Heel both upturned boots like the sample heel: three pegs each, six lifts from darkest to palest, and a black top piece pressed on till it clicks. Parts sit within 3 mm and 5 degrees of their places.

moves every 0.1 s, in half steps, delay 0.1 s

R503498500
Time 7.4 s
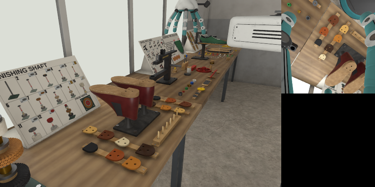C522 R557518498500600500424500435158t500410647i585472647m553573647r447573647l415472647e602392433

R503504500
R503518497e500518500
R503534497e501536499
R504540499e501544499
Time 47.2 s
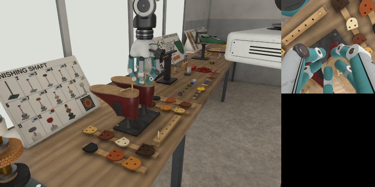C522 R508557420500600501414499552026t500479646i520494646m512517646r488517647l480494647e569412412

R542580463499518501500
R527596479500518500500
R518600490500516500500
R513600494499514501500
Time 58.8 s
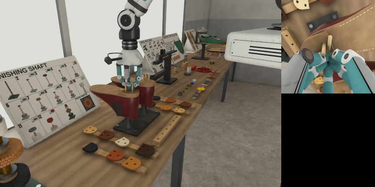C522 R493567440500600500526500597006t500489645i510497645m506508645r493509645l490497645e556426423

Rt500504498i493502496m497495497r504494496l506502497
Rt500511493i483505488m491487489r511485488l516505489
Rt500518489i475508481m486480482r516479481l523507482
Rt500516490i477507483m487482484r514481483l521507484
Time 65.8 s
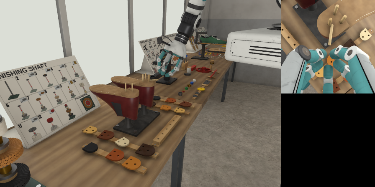C522 R531562469454588488545534583020t500482647i517495646m510514647r490514647l483494647e586413445

R507504502490504533500
R507506502488504535500
R506508500488504535500
R501512499487504533500
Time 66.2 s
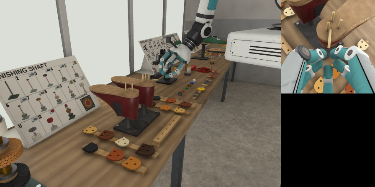C522 R531563470434573483537551578020t500482647i517495646m510514647r490514647l483494647e588418455

R497514497487504533500
R497514497487504533500
R497514497487504533500
R496516496487504533500
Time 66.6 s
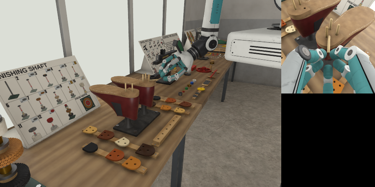C522 R530565469417553479524566571020t500482647i517495646m510514647r490514647l483494647e588430468

R496516496487502533500
R496516496486502532500
R496516496486502532500
R497510497490502525500
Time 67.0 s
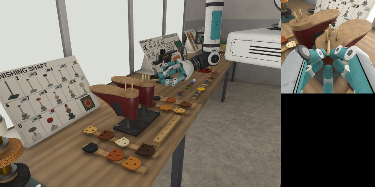C522 R528569468407529477508577563020t500482647i517495646m510514647r490514647l483494647e588446479

hold
R501500499
hold
hold
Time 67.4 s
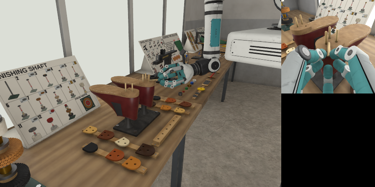C522 R528569468405521477502579561020t500482647i517495646m510514647r490514647l483494647e587455483

hold
R494498497
R489498497
R486498496
R488498495
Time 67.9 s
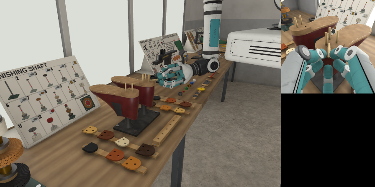C522 R526569468405521477502579561020t500482647i517495646m510514647r490514647l483494647e586455482

R488498495
R489498497
R494498497
hold
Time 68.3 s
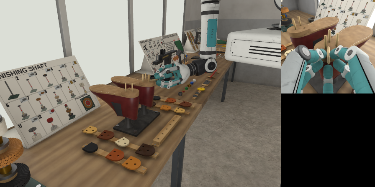C522 R523569467405521477502579561020t500482647i517495646m510514647r490514647l483494647e583455481

hold
Rt500502500i499500500m499499500r501498500l502501500
Rt500505500i496501500m497496500r503496500l505502500
Rt500505500r503496500
Rt500506500i495501500m497495500r504495500l505502500
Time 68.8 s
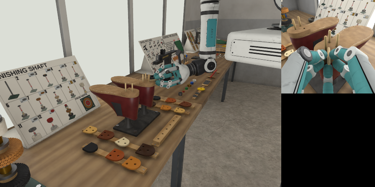C522 R523569467405521477502579561014t500485647i515495647m509513647r491512647l486495647e583455481

Rt500505500i495501500m497495500r504495500l505502500
Rt500506500i495502500m497495500r504495500l506502500
Rt500506499i495502500m496494500r505493501l507502501
Rt500507499i493502500m495493501l508502501
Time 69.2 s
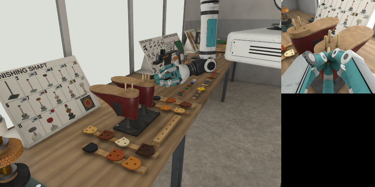C522 R523569467405521477502579561006t500490648i512496648m506509648r494509649l489497649e583455481

Rt500504498i491503501
Rt500506496i493502496m495493493r506492494l508503494
Rt500509494i490503490m492489488r509488490l513505490
Ri489504490m492489489r509488491l513505490
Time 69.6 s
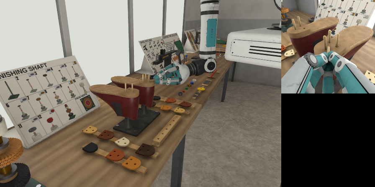C522 R523569467405521477502579561001t500491648i509497650m505507650r495507651l492497650e583455481

hold
Ri490504493m492489492l511503493
R501498499
R504492499
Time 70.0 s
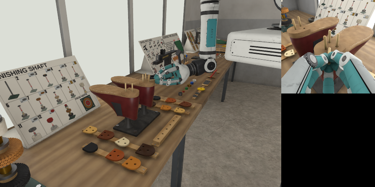C522 R523569467405521477502579561001t500492647i510497647m505508648r496507650l493498648e583455481

R508484500
R517474504
R521464505
R525454507
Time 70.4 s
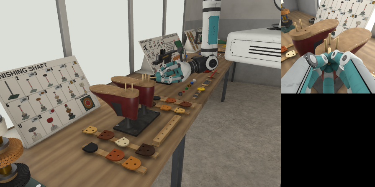C522 R525565468405521477503579561001t500492647i509497647m505508648r496507650l493498648e585452480

R527448506
R520458504502500490500
R508474500505500479500
R501482499509500471500
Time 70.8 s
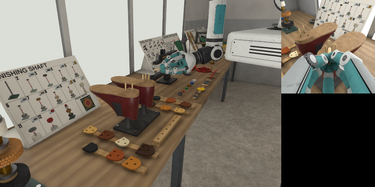C522 R529557469406526478507578562001t500492647i509497647m505508648r496507650l493498648e591441477

R501484499509500465500
R503482500509500465500t500507496i491504494r509488491l511504493
R504482499509500465500
R503484500509500465500
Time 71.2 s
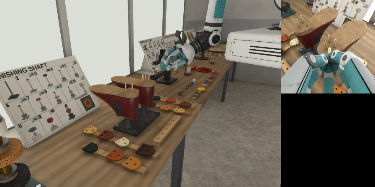C522 R530554469416550480526570567001t500492647i510497647m506508648r496507649l493498648e592425465

R500484500509500462500
R500484497509498462500
R500484497509500465500
R500484500509500465500
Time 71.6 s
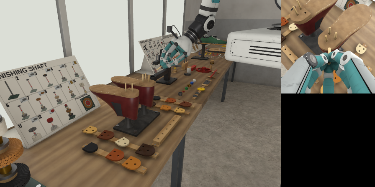C522 R530552469433572483543556571001t500492647i510497647m506508648r496507649l493498648e593413450

R500484500510500464500
R500484500509500465500
R499486499509500468500
R499488499509500471500i491504495m491490493r510489492l511503494
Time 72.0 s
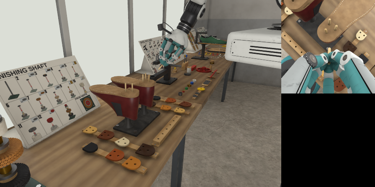C522 R530549469454588489555538574001t500492647i510497647m506508648r496507649l493498648e593406438

R500488500507500472500
R500488500506500471500
R501488499507502469500
R500486497509502468500
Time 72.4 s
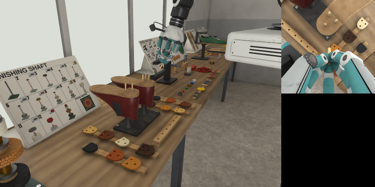C522 R530547469475597493562521576001t500492647i510497647m506508649r496507649l493498648e592405433

R499486499509500465500
R500488500507500466500
R504492502505500479500
R504496502
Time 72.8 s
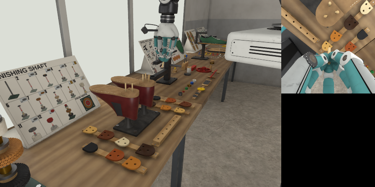C522 R530545469498600499565502576001t500492647i510497647m506508649r496507649l493498648e587406430

R506498500501500499500
hold
R501498499
hold
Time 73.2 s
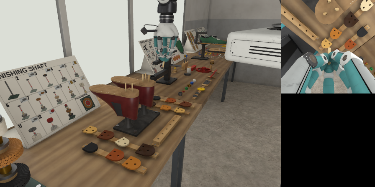C522 R530545469500600500565500576001t500492647i510497647m506508649r496507649l493498648e586406430

Rt501507496m490490492r511488491
R493498493500504500500
R477498478500512500500
R454500458500520500500
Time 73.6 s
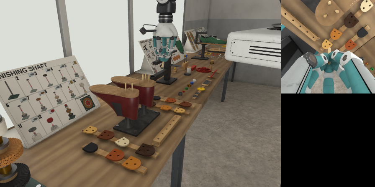C522 R528545468500600500566500575001t500492647i510497647m506508649r496507649l493498648e586406430

R435500440499526501500
R424500431499530501500
R420498429500532500500
R420498429500534500500
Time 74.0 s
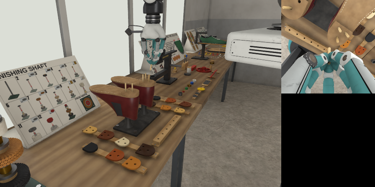C522 R513545455501600500580499560001t500492647i510497647m506508649r496507649l493498648e579409426

R420498429500534503500
R428512435500530503500
R445534448499524501500t501508496i492505495m490490492r507488492
R465548467499514501500
